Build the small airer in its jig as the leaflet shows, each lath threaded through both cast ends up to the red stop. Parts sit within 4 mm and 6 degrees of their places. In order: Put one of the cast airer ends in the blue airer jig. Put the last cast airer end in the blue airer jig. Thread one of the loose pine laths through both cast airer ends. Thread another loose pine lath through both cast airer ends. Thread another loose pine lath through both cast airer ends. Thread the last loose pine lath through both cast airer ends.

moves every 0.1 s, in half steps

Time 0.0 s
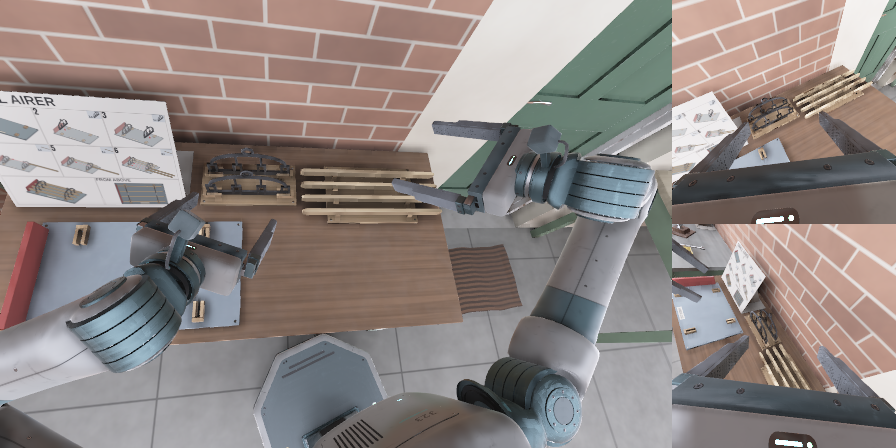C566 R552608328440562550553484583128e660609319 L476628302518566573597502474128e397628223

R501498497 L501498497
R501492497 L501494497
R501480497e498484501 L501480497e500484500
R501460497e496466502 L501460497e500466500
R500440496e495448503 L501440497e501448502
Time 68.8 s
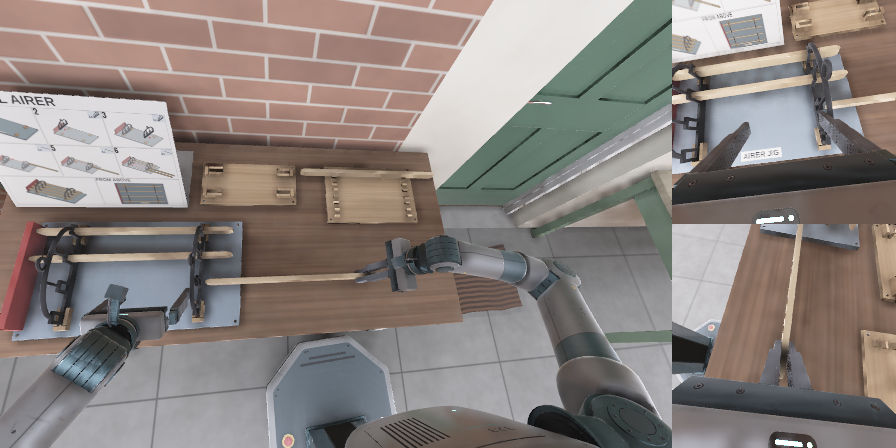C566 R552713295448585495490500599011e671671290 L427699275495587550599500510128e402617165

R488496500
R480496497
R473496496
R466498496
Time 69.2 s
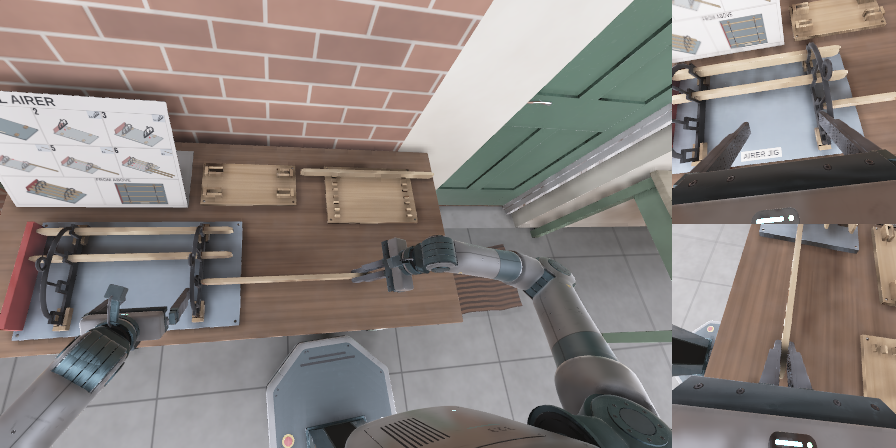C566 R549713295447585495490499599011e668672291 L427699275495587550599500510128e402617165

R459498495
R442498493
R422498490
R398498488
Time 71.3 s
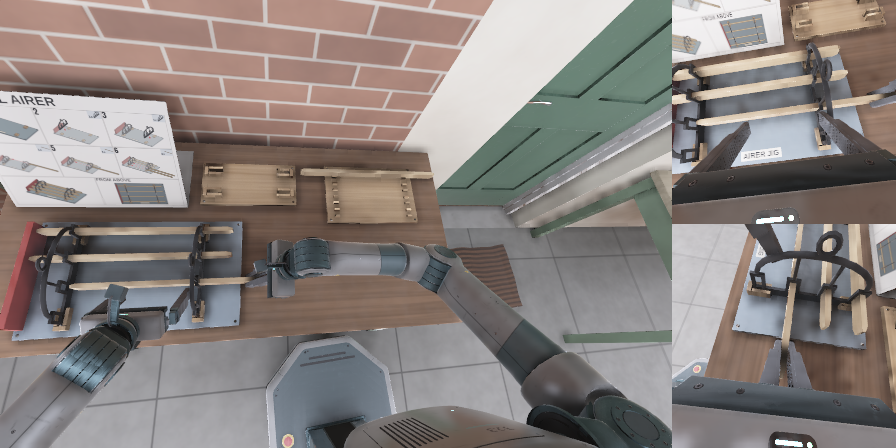C566 R478713288447585495490499599011e595676295 L427699275495587550599500510128e402617165

R487498498
R479498495
R474498494
R467496493
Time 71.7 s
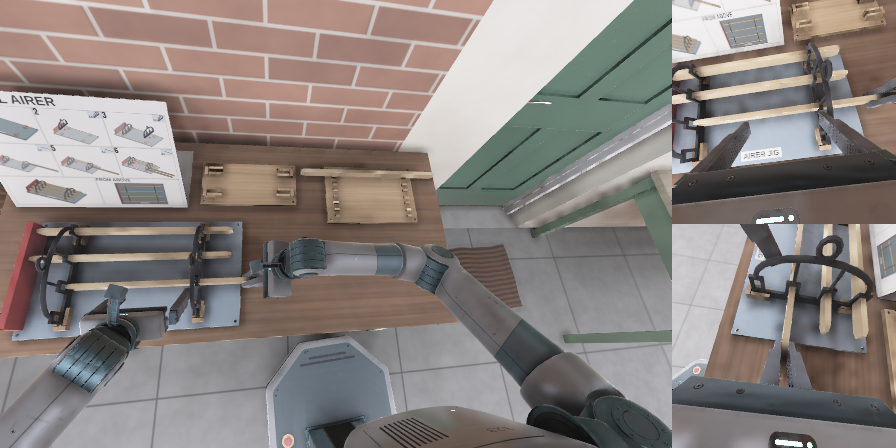C566 R475713288447585495490500599011e593676295 L427699275495587550599500510128e402617165

R460496494
R446496493
R434496492
R425498491
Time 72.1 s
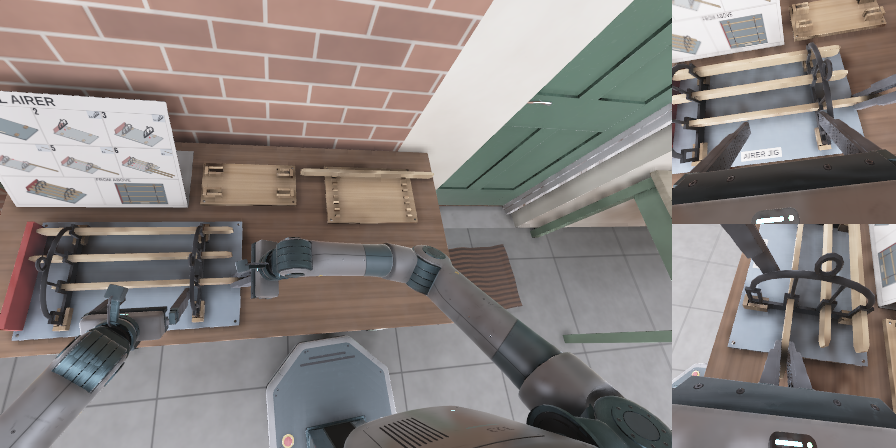C566 R467713287448585495489500599011e586674293 L427699275495587550599500510128e402617165

R422498490
R433498491
R448496492
R463496495
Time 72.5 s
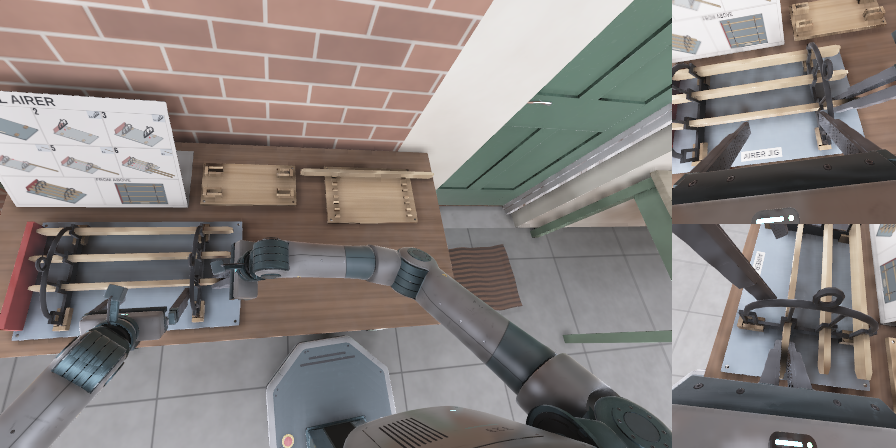C566 R457713286447585495489500599011e576671290 L427699275495587550599500510128e402617165

R475496496
hold
R495498498
hold
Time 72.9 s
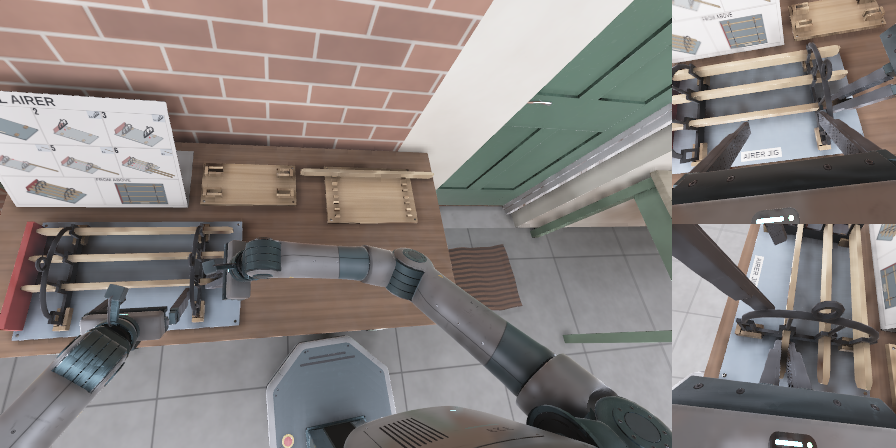C566 R453713286448585495489500599011e573670289 L428699275495587550599500510128e402617165

hold
hold
R501498497
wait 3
R501498497500500500523
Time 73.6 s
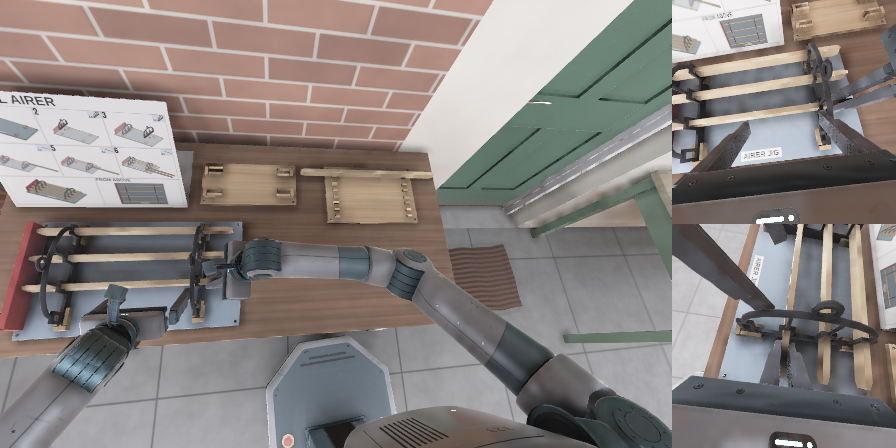C566 R453713286447585495489499599011e573670289 L427699275495587550599500510128e402617165

hold
R502498499
hold
R509492500
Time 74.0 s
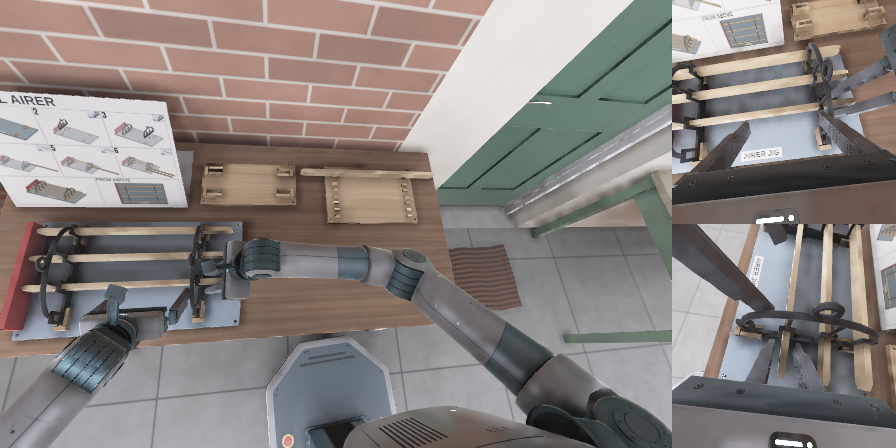C566 R453713286448585495489499599034e572670289 L427699275495587550599500510128e402617165

R522482499
R545470503
R575456509
R603450521
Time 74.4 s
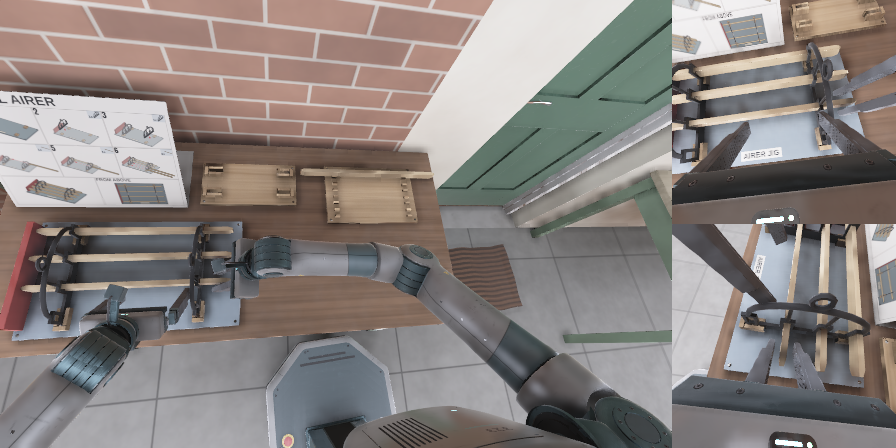C566 R458710286447585495489499599034e577670292 L427699275495587550599500510128e402617165

R621456539
R631468556
R634482570
R634490579500500500500e626504534
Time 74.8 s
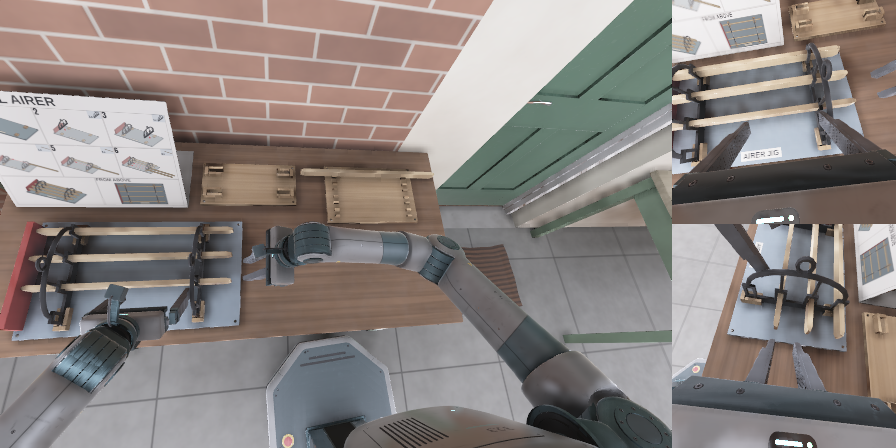C566 R479704295447585495490499599034e594670300 L427699275495587550599500510128e402617165

R632494583
R632498583
R630498584
R631498586498500501500
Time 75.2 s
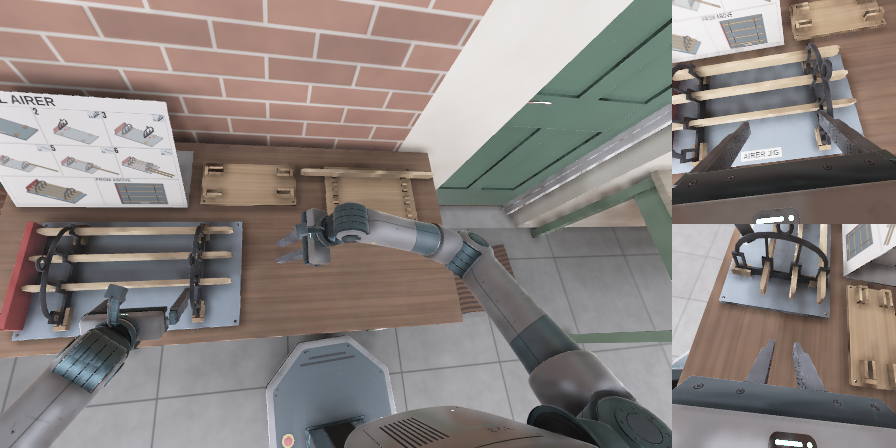C566 R498704308447585495490499599034e613670304 L427699275495587550599500510128e402616165

R631498586
R631498586
R631498586
R630498584
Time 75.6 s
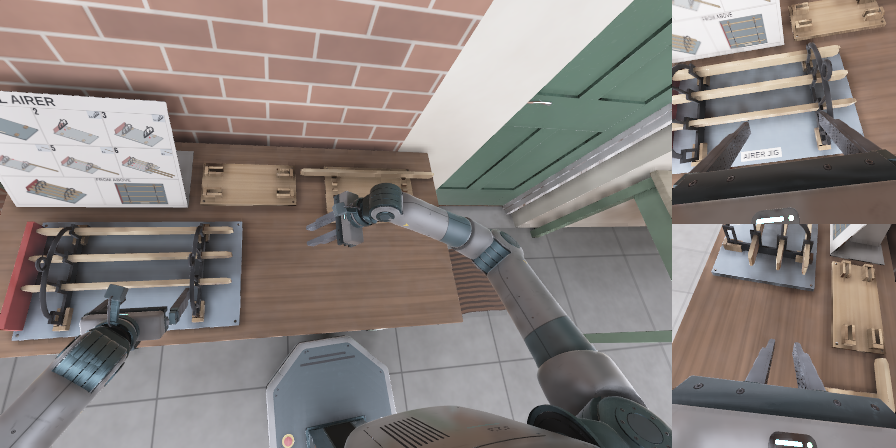C566 R516704320446584495490500599034e632668305 L427699275495587550599500510128e402616165

R630498584
R630498584
R631498586501500502500
R631498586
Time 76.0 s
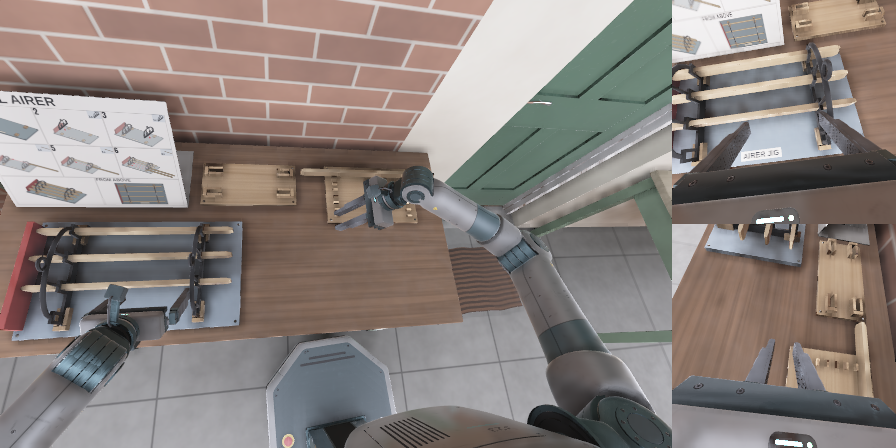C566 R535704333446584495490500599034e648664305 L427699275495587550599500510128e402616165

R631498586
R631498586
R631498586
R630498584
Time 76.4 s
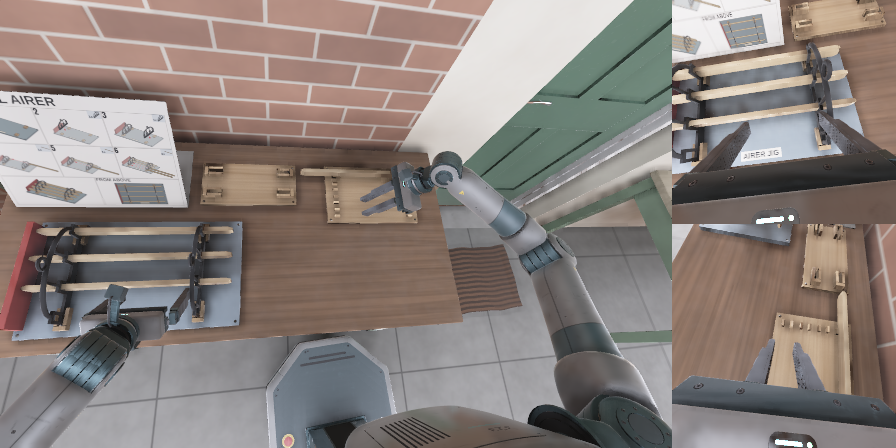C566 R557704348446584495490499599034e661660303 L427699275495587550599500510128e402616165

R630498584
R630498584
R631498586
R631498586500500500500
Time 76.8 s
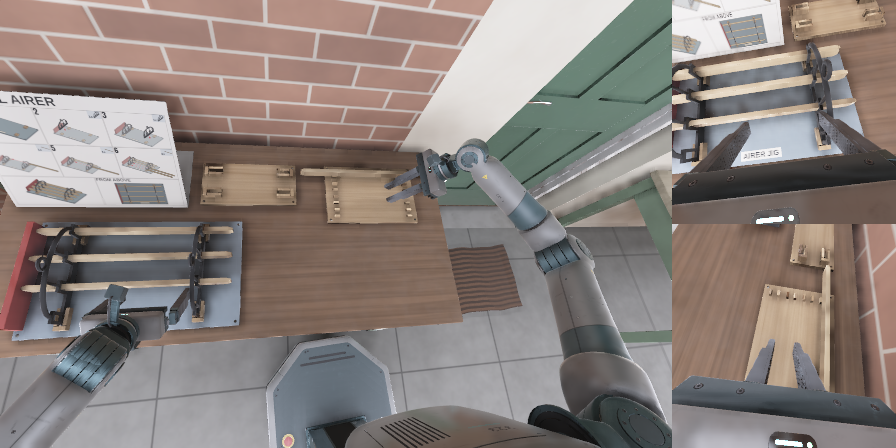C566 R577704362446584495490500599034e669656301 L427699275495587550599500510128e402616165

R631498586
R630498584
R630498584
R629500582
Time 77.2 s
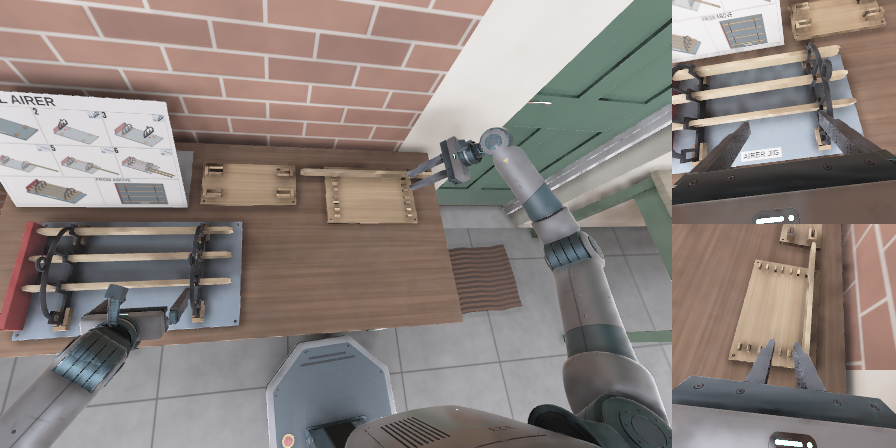C566 R596704375445584494489500599034e671651302 L427699275495587550599500510128e402616164

R624500581
R613498573
R592498559
R566498542
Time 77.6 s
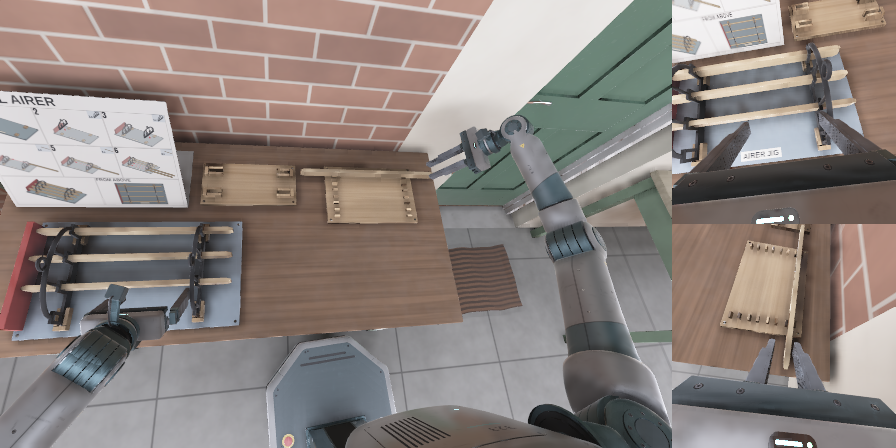C566 R613704386445583494489500599034e668646306 L427699275495587550599500510128e402616164

R539498522502500499500
hold
hold
R504498500
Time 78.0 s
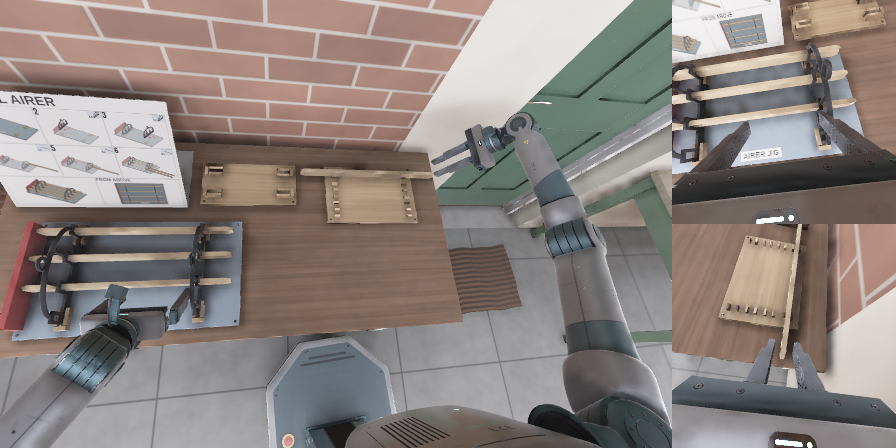C566 R616704388445583495489499599034e667644308 L427699275495587550599500510128e402616164

hold
hold
R493510499
R486522499
R476538497499502498500
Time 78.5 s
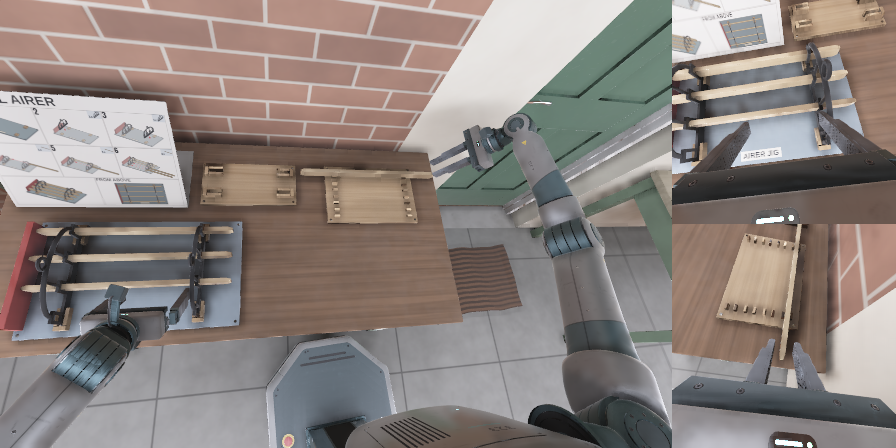C566 R615706389445584495489499599034e666644308 L427699275495587550599500510128e402616164

R470548496
R466554496
R468554495499500498500
R470548496
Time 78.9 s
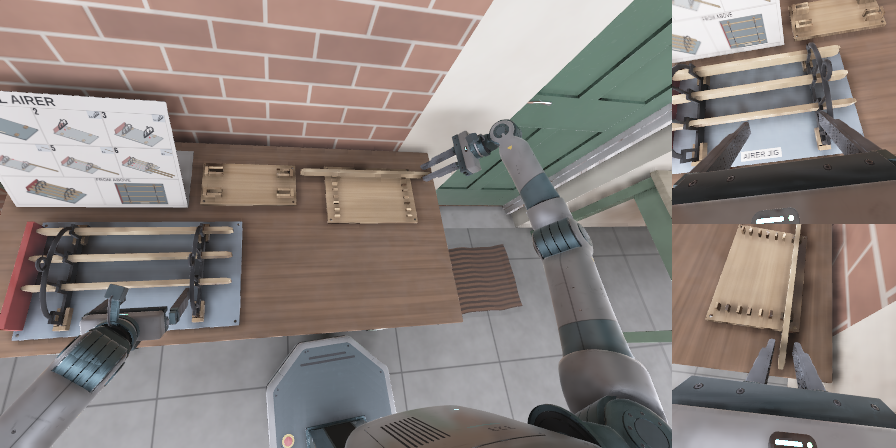C566 R611713388446584495490500600034e662648308 L427699275495587550599500510128e402616164

R475538496
R484524495
hold
R498504496
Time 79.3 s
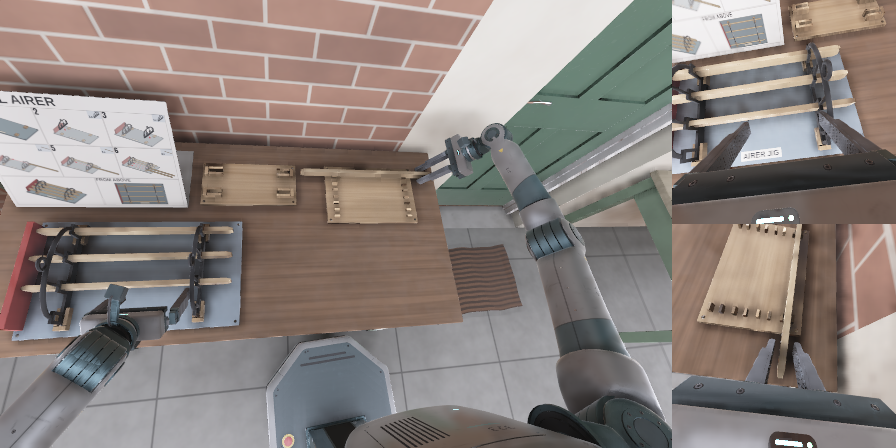C566 R608718388446584494490500599034e659650309 L427699275495587550599500510128e402616164

R501500497500500500466
R501500497
hold
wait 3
R502482499
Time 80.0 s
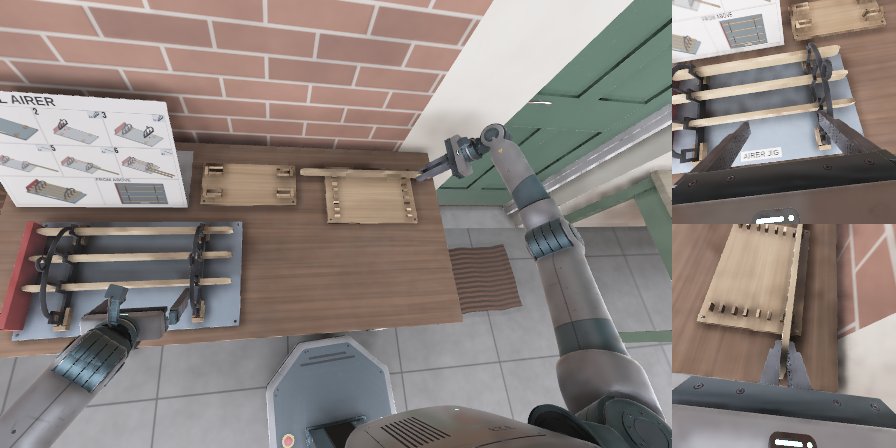C566 R607718388447584494490500599011e659650309 L427699275495587550599500510128e402616164

R502466499
R502446499
R501440497
R501452497
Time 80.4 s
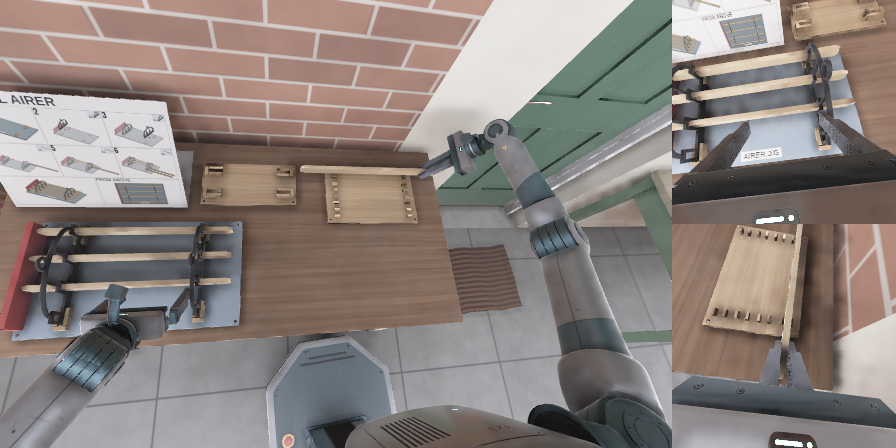C566 R607713388447585494490500599011e661648309 L427699275495587550599500510128e402616164

R503470496501500502500
hold
hold
R501496497
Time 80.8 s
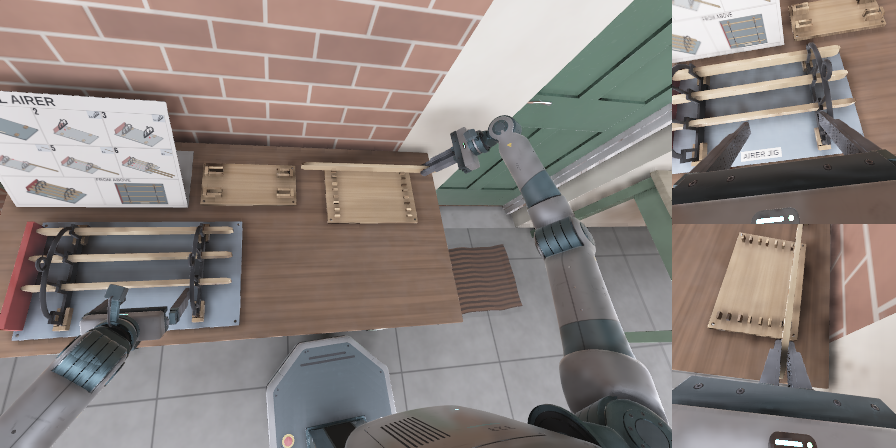C566 R607709388447585495490500599011e662647309 L427699275495587550599500510128e402616164

hold
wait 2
R496498480
R489498458
R479500425e559536454
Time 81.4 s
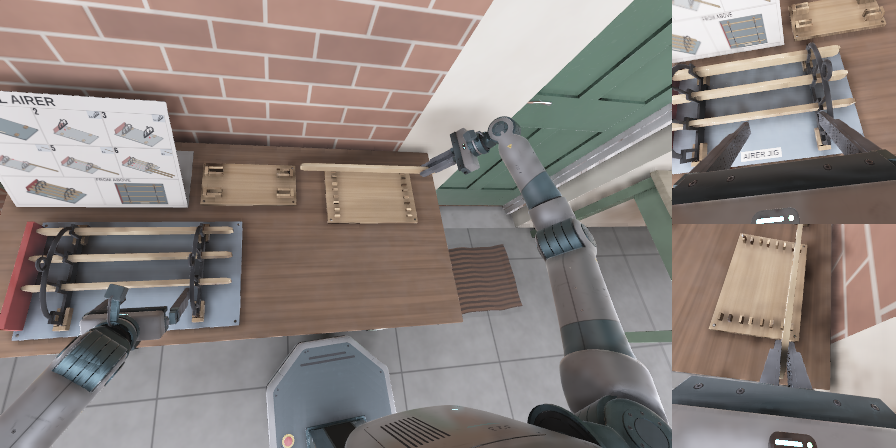C566 R607709386447585495490500600011e665648307 L427699275495587550599500510128e402616164

R471498397499500503500
R463500374
R458498361
R456500356
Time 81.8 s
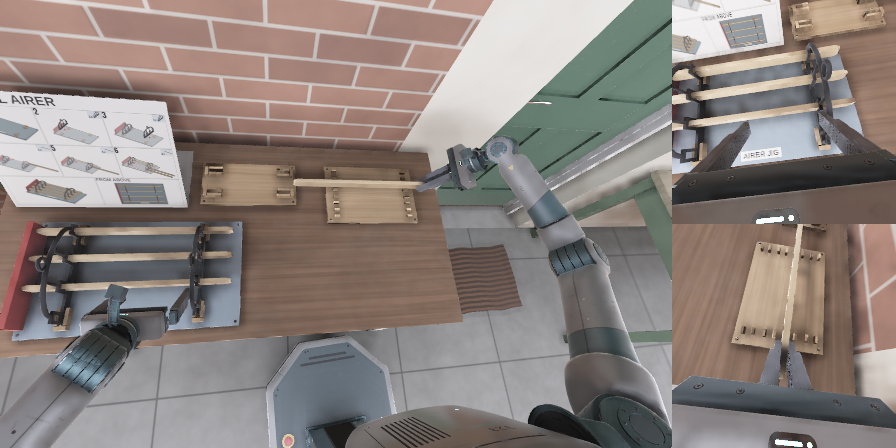C566 R603710372447585496491499600011e677653297 L428699275495587550599500510128e402617164

R454500352
R454500352
R454500352
R455500351
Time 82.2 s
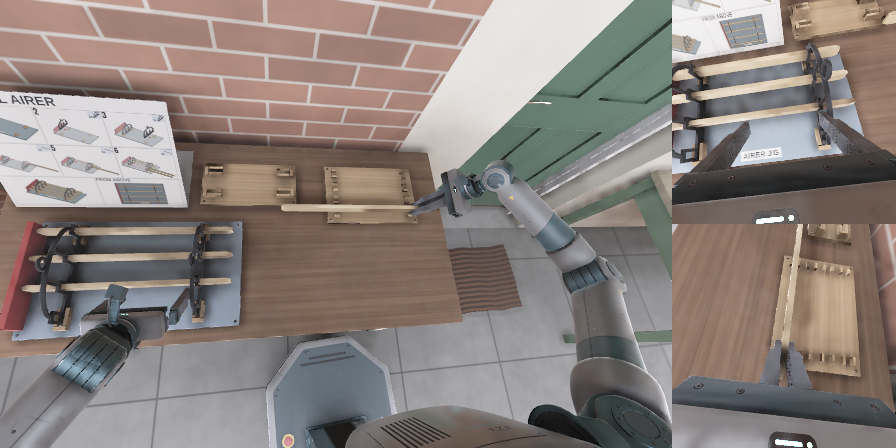C566 R595710348447585496491499600011e687656288 L427699275495587550599500510128e402616165

R455500351
R455500351
R454500352
R455500354
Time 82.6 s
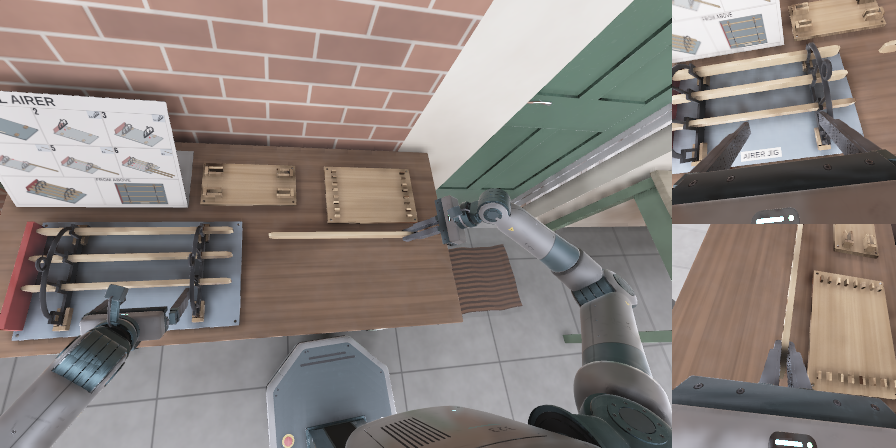C566 R588710326447585496491499600011e693658280 L427699275495587550599500510128e402616165

R455500354
R456500353
R456500353
R455500354
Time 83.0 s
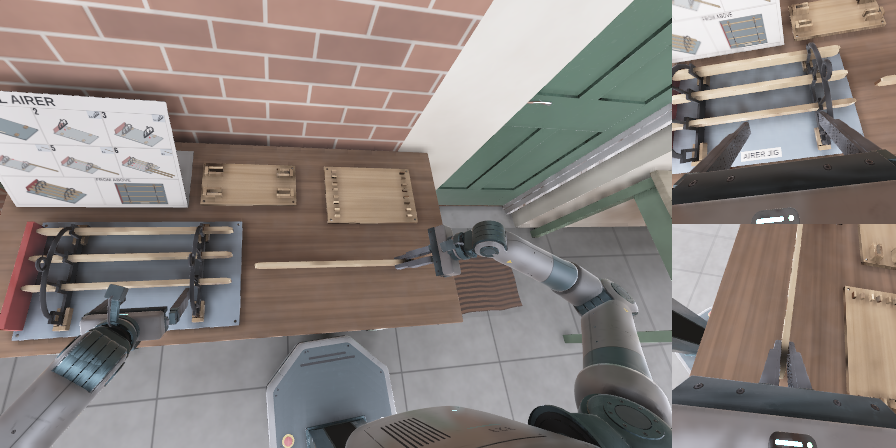C566 R581711304447585495491500600011e695662275 L427699275495587550599500510128e402616165

R451502356499498503500
R437502372
R422502394
R405502426
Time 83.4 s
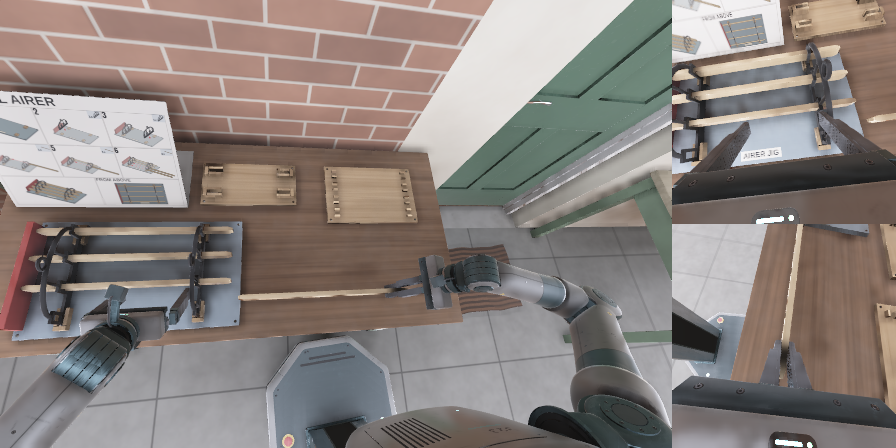C566 R574712286447584495490500600011e690670273 L427699275495587550599500510128e402616165

R397502454
R406502474
R424502487499500503500
R452500492
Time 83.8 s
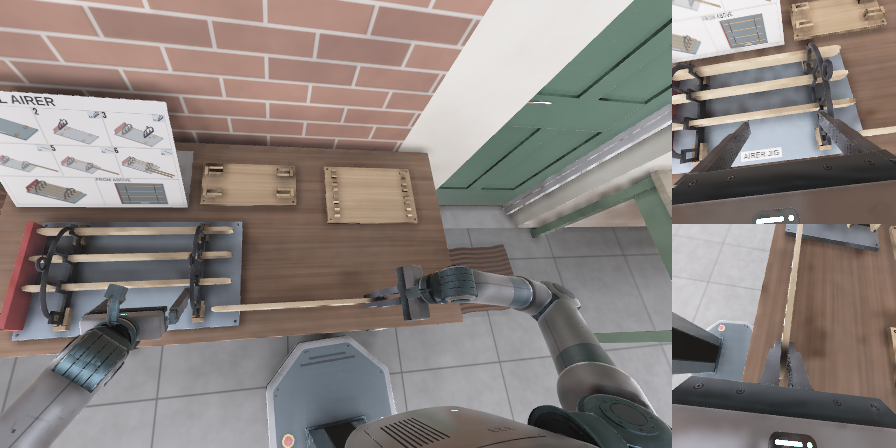C566 R559712278447584495490500599011e674680277 L427699275495587550599500510128e402616165

hold
hold
R499498498
hold
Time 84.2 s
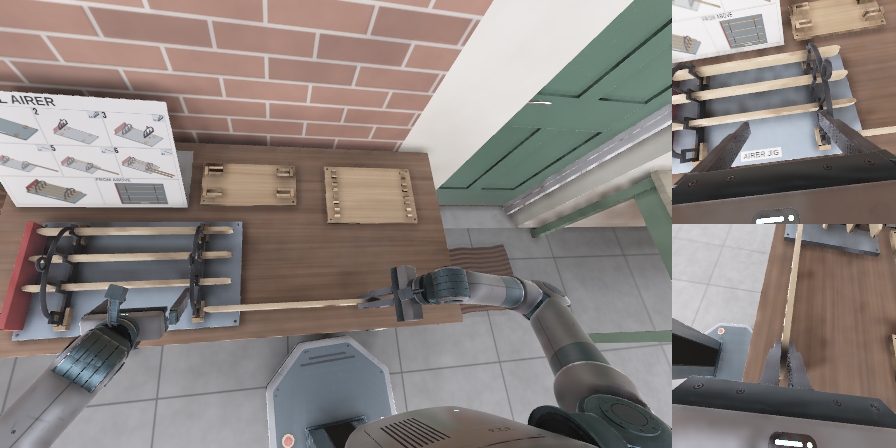C566 R554712278446584494490500600011e671682278 L427699275495587550599500510128e402616165

hold
R495500498
R487502498
R479502495
R472502495
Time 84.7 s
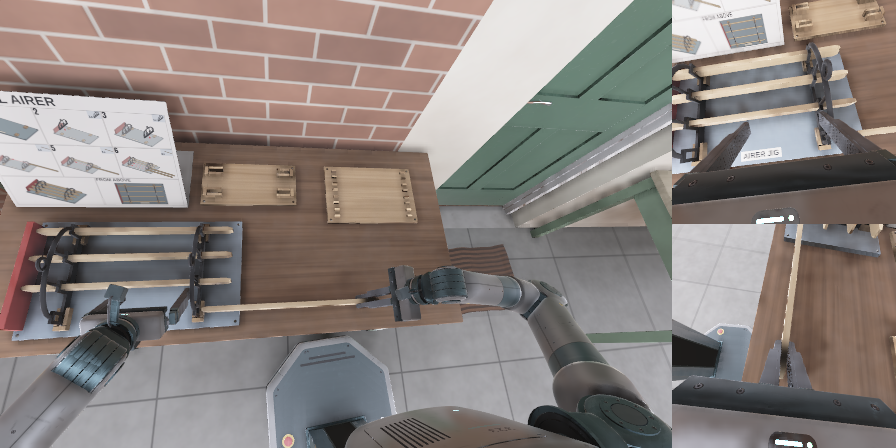C566 R552713278446584494490500600011e669683278 L427699275495587550599500510128e402616165

R465500494
R458498493
R442496493
R423496492
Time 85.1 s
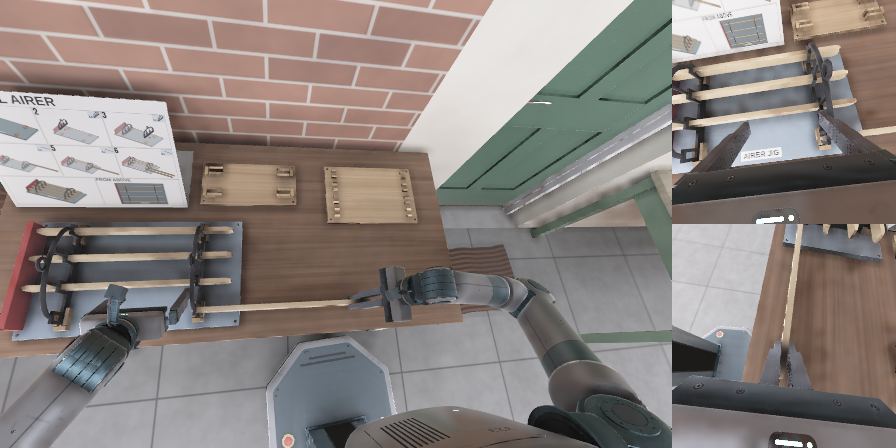C566 R546713277446584494490500600011e662686280 L427699275495587550599500510128e402616165

R396498488
R376498486501500502500
R362498484e348522526
R357496484e343514522
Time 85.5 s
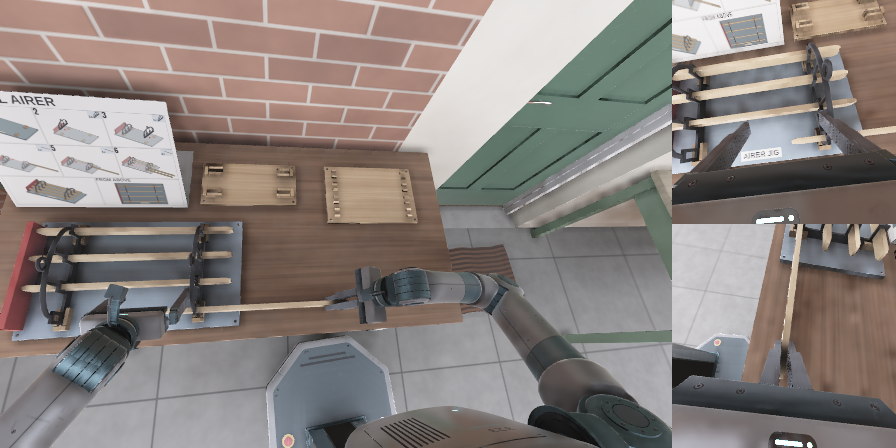C566 R532713276446584494490500599011e643690283 L427699275495587550599500510128e402616165

R355496485e345508516
R354496484e346504506
R354496484e350498500
R354496484e353494494
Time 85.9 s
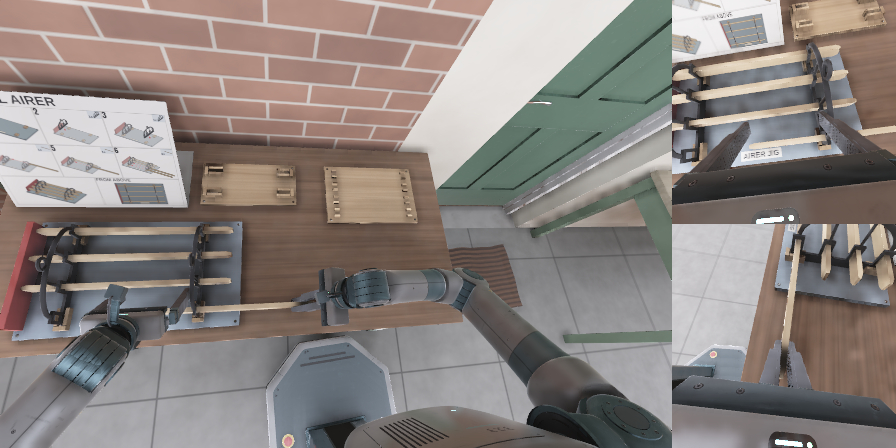C566 R506713273446584494490500599011e619691286 L427699275495587550599500510128e402617165

R360496485e362488489
R370496487e372484486
R393496488
R419496489
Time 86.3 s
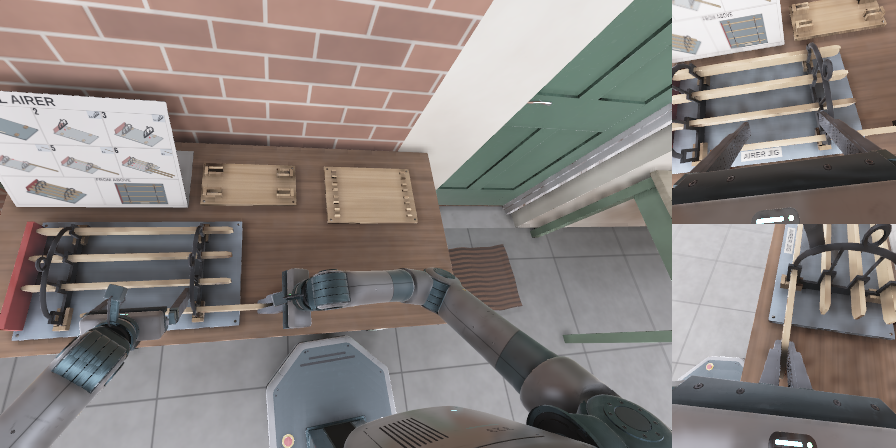C566 R487713272447584494490500599011e599689284 L427699275495587550599500510128e402617165

R451496495
R476496497
hold
hold
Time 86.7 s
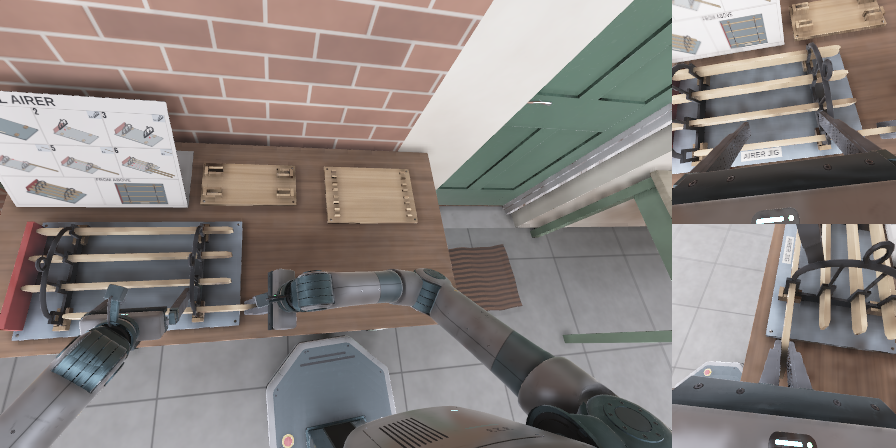C566 R479713271446584495490500599011e594688283 L427699275495587550599500510128e402617165

hold
R495496496
R488496495
R481496494
